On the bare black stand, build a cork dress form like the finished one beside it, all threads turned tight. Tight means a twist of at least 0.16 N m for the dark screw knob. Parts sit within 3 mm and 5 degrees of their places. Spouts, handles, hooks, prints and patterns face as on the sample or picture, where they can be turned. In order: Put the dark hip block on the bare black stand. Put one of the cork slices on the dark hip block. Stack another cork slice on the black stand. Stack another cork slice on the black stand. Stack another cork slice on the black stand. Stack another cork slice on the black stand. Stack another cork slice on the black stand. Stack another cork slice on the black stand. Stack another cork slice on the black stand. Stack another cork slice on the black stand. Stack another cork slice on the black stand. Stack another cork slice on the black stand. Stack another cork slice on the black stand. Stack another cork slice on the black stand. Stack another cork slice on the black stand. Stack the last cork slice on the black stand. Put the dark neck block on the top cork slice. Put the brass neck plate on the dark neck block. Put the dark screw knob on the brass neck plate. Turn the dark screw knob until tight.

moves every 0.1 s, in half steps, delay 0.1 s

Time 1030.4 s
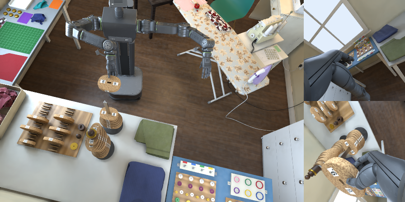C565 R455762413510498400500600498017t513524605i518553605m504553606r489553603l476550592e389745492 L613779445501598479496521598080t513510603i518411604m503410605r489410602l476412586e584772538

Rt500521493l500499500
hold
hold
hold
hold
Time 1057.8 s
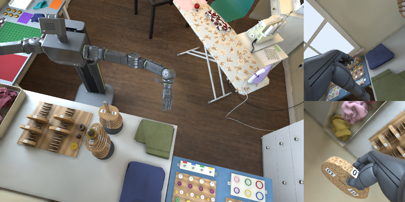C565 R262763360483498401500600498017t513523605i518553605m503552604r490551602l477550592e245775462 L548788384500595470502530595080t513510603i518411604m503410605r489410602l476412586e494777461

B477554500
B476557500
B475560500
B474562500
B473565500
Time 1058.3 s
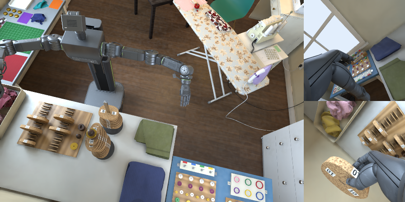C565 R293762370483498401500600498017t513523605i518553605m503552604r490551602l477550592e274775471 L579788394499595470502530595080t513510603i518411604m503410605r489410602l476412586e523777470

B472566500
B472568500
B471569501
B471570501
B470571500
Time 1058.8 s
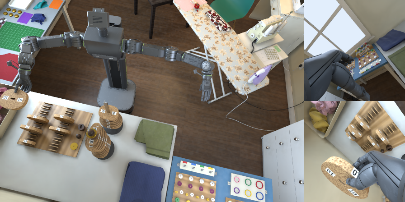C565 R330762381483498401500600498017t513523605i518553605m503552604r490551602l477550592e311775482 L616788405499595470501530595080t513510603i518411604m503410605r489410602l476412586e560777481

Rt498522492i499489496m501497499l499499500 B470571500
B470571500
B471570500
B471570500
B471568500
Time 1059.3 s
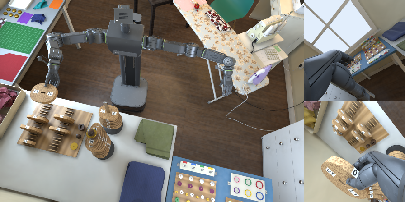C565 R369762392483498401500600498017t512523604i517553605m504553605r490551602l476550592e350775494 L655788416499595470501530595080t513510603i518411604m503410605r489410602l476412586e599777492

B472567500
B473565500
B474563500
Rt499521493l502499499 B475560500
B476558500
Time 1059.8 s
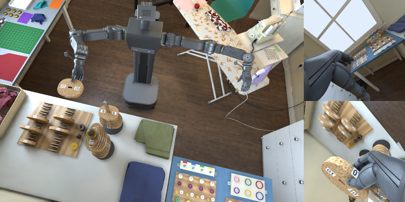C565 R408762404483498401500600498017t512523604i517553605m504553605r490551602l476550592e392775506 L694788428499595470501530595080t513510603i518411604m503410605r489410602l476412586e641777505

B477555500
B478551500
B480548500
B481544500
B483540500
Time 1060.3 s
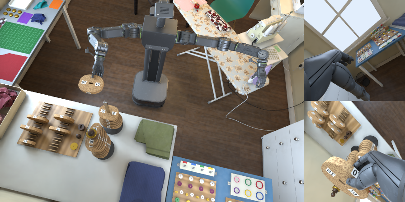C565 R436762412483498401500600498017t513523604i517553605m504553605r490551602l477550592e420775515 L722788436499595470501530595080t513510603i518411604m503410605r489410602l476412586e669777514

Rt500521492r500498499l499500500 B485536500
B487532500
B489527500
B491523500
Rt500520493l501498500 B492518500
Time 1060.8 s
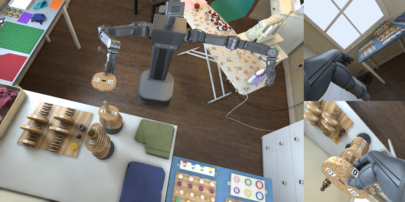C565 R452762417483498401500600498017t513524604i517553605m504553605r490552602l476551592e434775519 L738788441499595470501530595080t513510603i518411604m503410605r489410602l476412586e683777518

B494513500
B497508500
hold
hold
hold
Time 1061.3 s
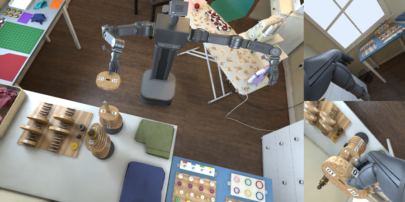C565 R456762418483498401500600498017t513524604i517553605m504553605r490552602l477550592e441775521 L743788443499595470501530595080t513510603i518411604m503410605r489410602l476412586e690777520

hold
hold
hold
hold
hold
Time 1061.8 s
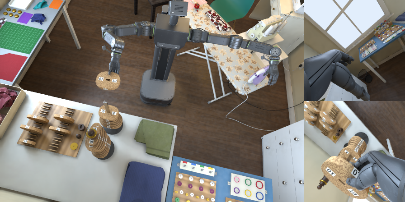C565 R456762418483498401500600498017t513524604i517553605m504553605r490552602l477550592e440775521 L742788443499595470501530595080t513510603i518411604m503410605r489410602l476412586e689777520

hold
hold
hold
R497498490
R497500474499500502500
R493502446500500506500
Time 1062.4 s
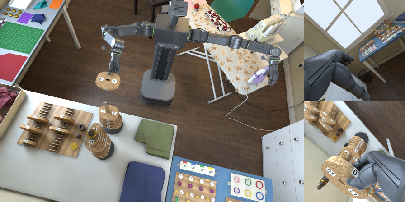C565 R456762418483498401500600498017t513524604i517553605m504553605r490552602l477550592e441775521 L742788443499595470501530595080t513510603i518411604m503410605r489410602l476412586e689777520

R493502423498500509500
R491502407498502509500
R492502401498502509500
R492502403498502509500
R492502411498500509500
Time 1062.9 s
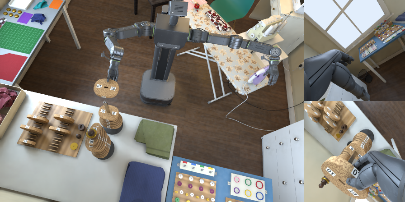C565 R455763403483497402495600498017t513524604i517553605m504553605r490552602l477550592e447773509 L742788442499595470501530595080t513510603i518411604m503410605r489410602l476412586e689777520

R493504427498500507500
R493504444
R494508464
R497510480
R498514492i501489497m499495499l500498499
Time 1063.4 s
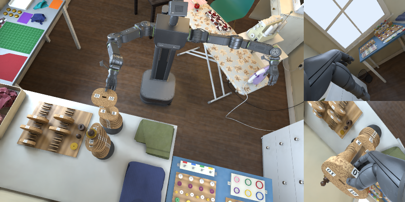C565 R454764388483496402491600498017t513524604i517553605m504553605r490552602l477550592e455772498 L742788442499595470501530595080t513510603i518411604m503410605r489410602l476412586e689777520

R498518499
R499524502
R499528502
R499532502
R497534503
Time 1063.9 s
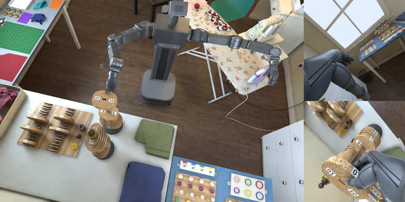C565 R454768387483496402491600497017t513524604i518554606m503553605r490552602l476550591e455774498 L742788442499595470501530595080t513510603i518411604m503410605r489410602l476412586e689777520

R497538505
R497536505
R499530504500500500500
R499522502
hold
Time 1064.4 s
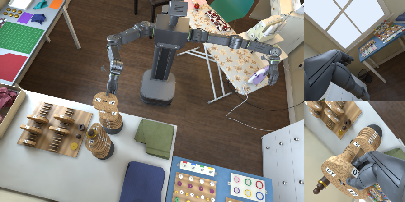C565 R454775387483496402491600497017t513524604i518554606m503553605r490552602l476550591e454777499 L742788442499595470501530595080t513510603i518411604m503410605r489410602l476412586e689777520

R499506502
hold
hold
hold
R499516502
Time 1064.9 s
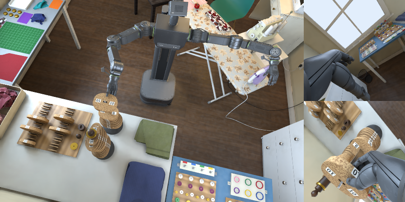C565 R454777387483496402491600497017t513524604i518554606m503553605r490552602l476550591e453778499 L742788442499595470501530595080t513510603i518411604m503410605r489410602l476412586e689777520

R499536502t499520493m501495497r500498499l502499500
R499570502e489524511
R499598502
R497618503
R497624505
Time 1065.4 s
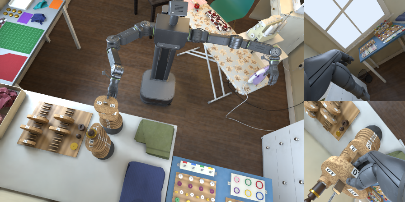C565 R454788386482496402491600497017t513524604i518554606m504553604r490552601l477550592e452781500 L742788442499595470501530595080t513510603i518411604m503410605r489410602l476412586e689777520

R499610504
R499588504i499488496r500499500l499499500
R499558504
R499534504502500499500t499515496i499491498m500496499
R499516502512502499500t500505499i500497500m500499500r500499500l501500500
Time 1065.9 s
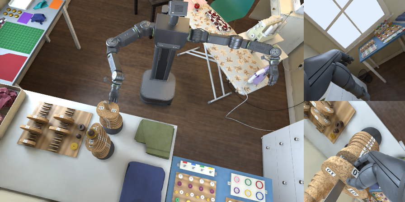C565 R454807387482496402491600497017t513524604i518554606m504553604r490552602l477550592e450789502 L742788442499595470501530595080t513510603i518411604m503410605r489410602l476412586e689777520

R499504502522502496500t500499500i500501500m500501500r500500499
R498494501534502495500i500501500m500501500r500501500l500501500
R499490502539504491500t500499500i500502500m500502500r500502500l500502500
R499490502541504491500t500498500i500502500m500503500r500503500l500503500
R502496506543504490500t500495500i500507499m500506500r500506500l500507500
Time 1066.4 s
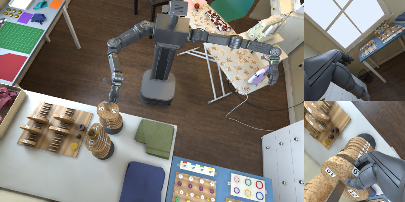C565 R454808387481517403495598518022t513521605i518557606m504556605r489554602l477553592e455786497 L742788442499595470501530595080t513510603i518411604m503410605r489410602l476412586e689777520

R503504510542504493500m500506500r500507500l500511500
R502512514540502493500m500503500l500508500
R503524520531502494500t500499500i500501500e530482473
R502532524526502495500i500499500m499500500e516484489
R503526532518502497500i500498500e497484505
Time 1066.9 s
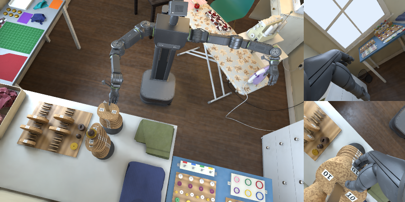C565 R455812389481541411500591542030t513517605i518560605m504560605r489561602l477563592e461782491 L743788442499595470501530595080t513510603i518411604m503410605r489410602l476412586e689777520

R505518540512502497500e481482522
R507506554e464476535
R510502568e453476548
R513500577e449474557
R513502577e452478561
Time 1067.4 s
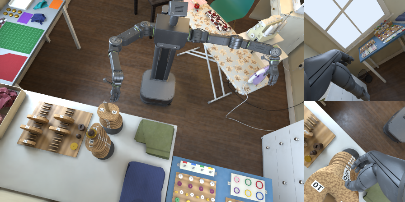C565 R456814399480546413501589547031t513517605i518561605m503561605r489561602l477563592e454778499 L742788442499595470501530595080t513510603i518411604m503410605r489410602l476412586e689777520

R509502558e468486542
Re485490521
hold
hold
hold
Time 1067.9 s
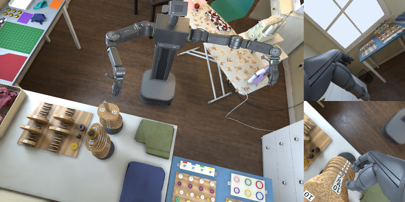C565 R458815406480546413501588547031t513517605i518561605m503561605r489561602l477563592e450775504 L742788442499595470501530595080t513510603i518411604m503410605r489410602l476412586e689777520

hold
R499494502 L497492505
R499482502e503484497 L497480503e499482498
R499464502e503468497 L497462503e499464498
R497444503e503452497 L497444503e498446494
R497440503e503448497 L497438505e496442493
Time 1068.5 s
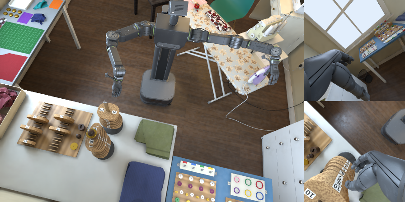C565 R458812406480546413501588547031t513517605i518561605m503561605r489561602l477563592e450773504 L742786442499595470501530595080t513510603i518411604m503410605r489410602l476412586e689775520

R497444503e503452497 L497444503e498448492
R499452502e501454498 L497450503e499452496
R499454502e501456498 L499454502e499454498
R499452502e501454498 L499450502e500452500
R499456502e501452498 L497456503e503454503
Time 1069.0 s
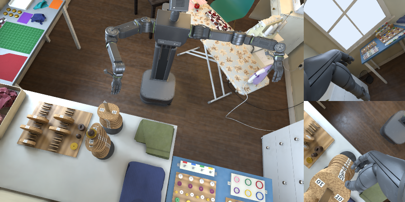C565 R458802406480546413501588547031t513517605i518561605m503561605r489561602l477563592e450763504 L742775442499595470501530595080t513510603i518411604m503410605r489410602l476412586e689764519

Re501462498 L497468503e504468505
hold
hold
hold
hold
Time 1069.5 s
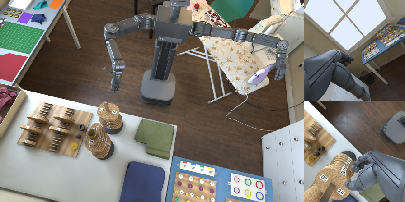C565 R458796406480546413501588547031t513517605i518561605m503561605r489561602l477563592e450757504 L742770442499595470501530595080t513510603i518411604m503410605r489410602l476412586e689758520

hold
R497498505
B500499500
B501495501
B502488503
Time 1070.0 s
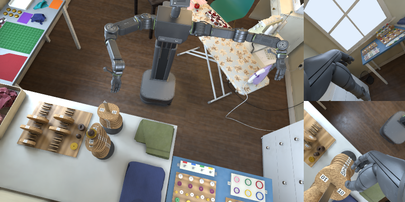C565 R458796406480546413501588547031t513517605i518561605m503561605r489561602l477563592e450757504 L742770442499595470501530595080t513510603i518411604m503410605r489410602l476412586e689758520

B503481504
B503475506
L489494505 B504468507
B505462509
B506456510
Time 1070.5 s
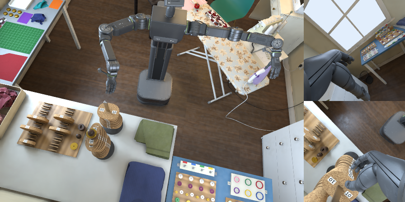C565 R448796404482546413500588547031t513517605i518561605m503561605r489561602l477563592e440757502 L732770445500595470500530595080t513510603i518411604m503410605r489410602l476412586e679758522

B507452511
B508447512
B509442513
B509437514
B510434514
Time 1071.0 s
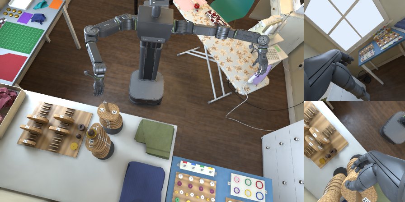C565 R425796396486546412498588547031t513517605i518561605m503561605r489561602l477563592e410757494 L707770452501595470495530595080t513510603i518411604m503410605r489410602l476412586e648759526

B510431515
B511429516
B511427517
B511426517
B511425517
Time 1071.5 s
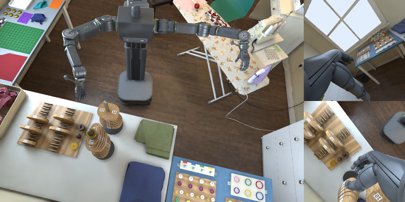C565 R397796386492546412495588547031t513517605i518561605m503561605r489561602l477563592e376757482 L675770458503595470489530595080t513510603i518411604m503410605r489410602l476412586e612758528

B511425517
B511426516
B511427516
B511429516
B511431516
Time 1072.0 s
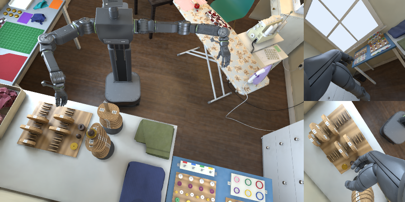C565 R368796374497546411492588546031t513517605i518561605m503561605r489561602l477563592e342757469 L641770463505595470484530594080t513510603i518411604m503410605r489410602l476412586e575758529

B510435515
B509438514
B508442513
R501496504 B508446512
B507452511
